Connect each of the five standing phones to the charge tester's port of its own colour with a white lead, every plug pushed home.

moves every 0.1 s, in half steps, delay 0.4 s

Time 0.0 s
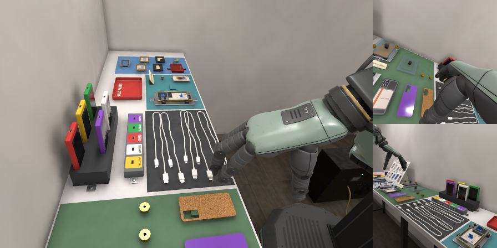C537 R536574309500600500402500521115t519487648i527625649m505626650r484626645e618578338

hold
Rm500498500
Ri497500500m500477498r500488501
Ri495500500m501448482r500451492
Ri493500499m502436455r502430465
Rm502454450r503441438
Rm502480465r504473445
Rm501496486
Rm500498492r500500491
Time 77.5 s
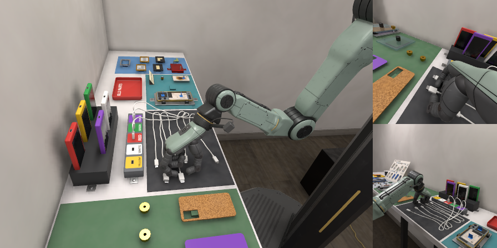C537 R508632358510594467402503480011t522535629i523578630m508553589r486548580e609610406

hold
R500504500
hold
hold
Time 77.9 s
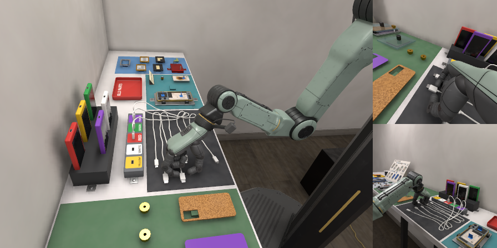C537 R508633358510594467402503480010t522535629i523577630m508553589r486548580e610610406

Rt500503500i500497500
Rt500504500i500496500
hold
Rt500503500i500496500
R503504500i500496500
Ri501496500
Rt500502500i501496500
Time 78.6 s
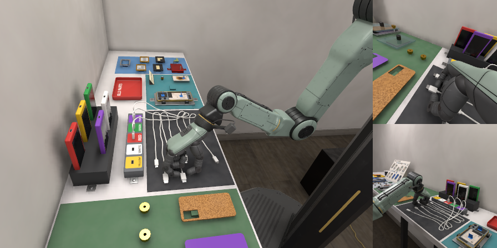C537 R508633358509594467402503480006t522538629i524575630m508553589r486548580e609610406

Rt500499500i500499500
Rt500502499i500498499m500500499r500500498
Rt501504497i501495497m500500496r500500496
Rt501506497i501494497
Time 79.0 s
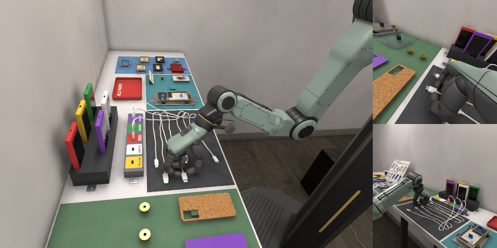C537 R508633358509594467402503480003t522540628i524572630m508553589r486548580e610610406

Rt501506498i501493498m500500496r500500496
Rm500500496r500500497
Rm500500496r500500497
Rt500506498i501493497m500500496r500501497
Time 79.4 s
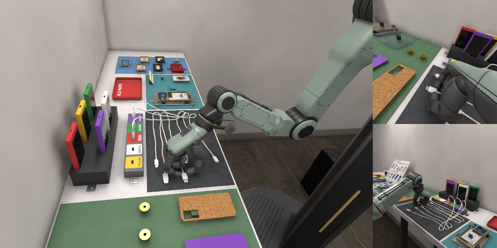C537 R508633358510594467402503480002t523541627i525571630m508553586r486548576e610610406

R503502500t500507498m500500496r500501497
R503498500
R502492501m500500497r500501497
R500484500t501505498m500501497
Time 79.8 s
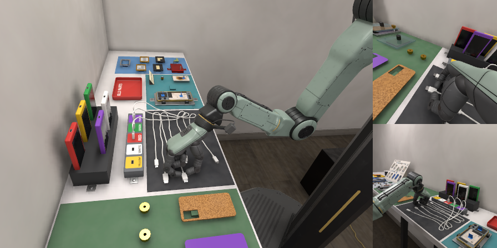C537 R508633358509594467402503480002t523541628i524571630m508553581r486548572e610610406

R500478500t501503499i501495498r500501498
R500480500t501502499i501496498m500501500r500501499
R500484500r500501501
R498490499m500500502
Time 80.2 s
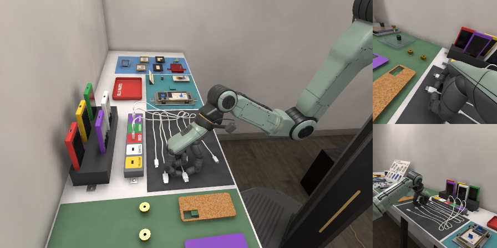C537 R508631358510594467402503480002t522541628i524571631m508553576r486550569e609610406

Rt500503499
hold
hold
R499482502503494505500t500505498i500495498
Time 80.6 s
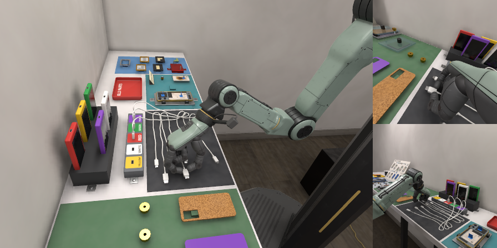C537 R508628358510594467402503480003t523540629i525571631m508554577r486551569e608610406

R495464503510488513500m500500499r500500499
R488458508518478525500t501506497i501494497
R484456510525470536500t501506498m500500498
R479458513527464543500t501507498i501493497r500501499
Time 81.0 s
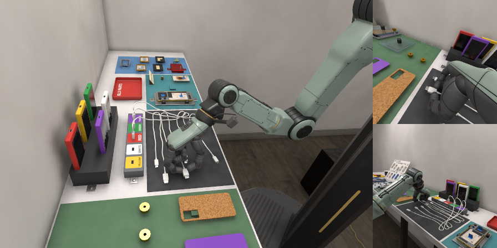C537 R508626358509594468402502478003t522540629i524571631m508554578r486551569e607610406

R476464517528462544500t501508497i502492496
R474472520530462545500t501509496i502490495
R471476520530462545500t501511495i502489494
R471480520530460545500t501512494i502488493
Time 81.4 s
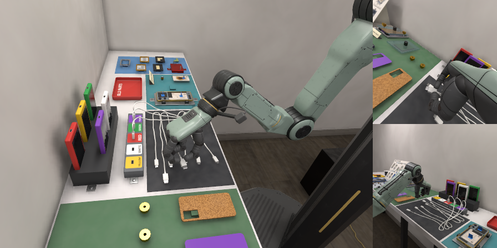C537 R504617361489598485411483457002t523541629i524571631m508554576r486551568e606609405

R469484519530460545500t501513494i502487493
R468488520528464544500
R468490520525466542500
R469494519525466539500
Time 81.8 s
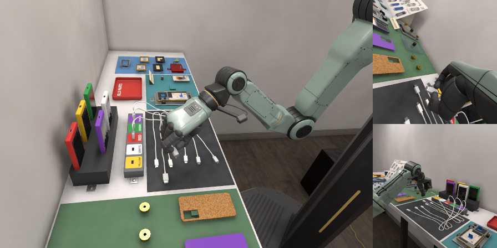C537 R495611367454589500442470425002t522541629i524571631m508554576r486552568e608610407

R468498517525468539500
R465500518524470537500
R464504519524470537500
R462506518525470536500
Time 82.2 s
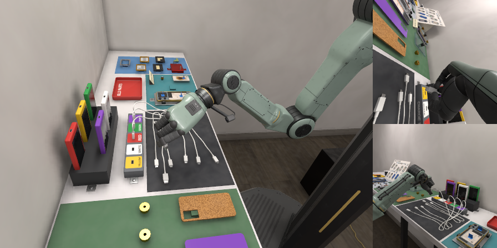C537 R488608371432573501469473409002t522541629i524571631m508554576r486552568e609610409

R450516516522472533500
R438528516518476528500t502512494i503488493
R440534513513484519500t502513493i503487492
R455534504
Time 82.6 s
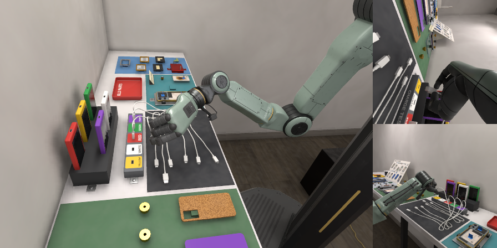C537 R479608374414551495498486401002t522541629i524571631m508554576r486552568e606609411

R474526500t502513494
R493514499
R500506500t501511495i501488493
R500504500t501507497i501492496r500500499
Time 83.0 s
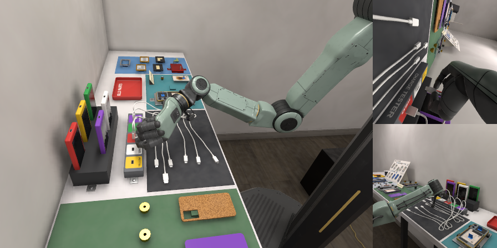C537 R466614376409539488512496401002t523541628i525571631m508554576r486552568e597607412

R500504500t501505498i501493497
hold
hold
R501500498502500501500
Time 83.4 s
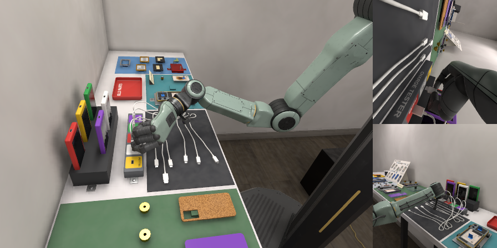C537 R465616376409539488511496401002t523541629i524571631m508554576r486552567e596606412

R501502498501496506500
R501504498501494508500
R500506500
R500504500500500503500
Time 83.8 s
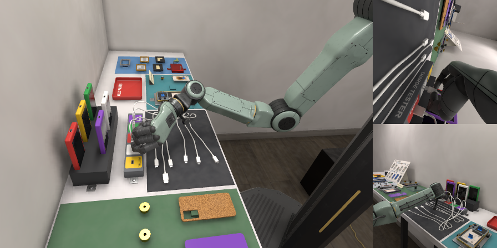C537 R465617376409539488511496401002t523541629i525570631m508554576r486552567e596606412

R501504498
R501504498
hold
R499502502
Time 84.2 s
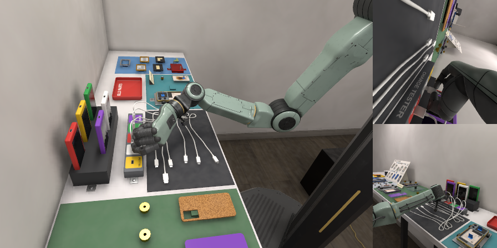C537 R465617376407535486514497401002t523541629i525570631m508554576r486552567e597607412

R500504500
hold
Rt501507497i501493496r500500501
R500504500t501508497i501492495
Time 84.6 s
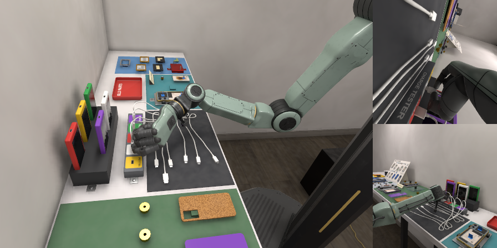C537 R465618376407535486514497401002t523541629i525570631m508554576r486552567e597607412

Rt501507497
Rt501508497
Rt502509496i502490495
Rt502511495i502489494
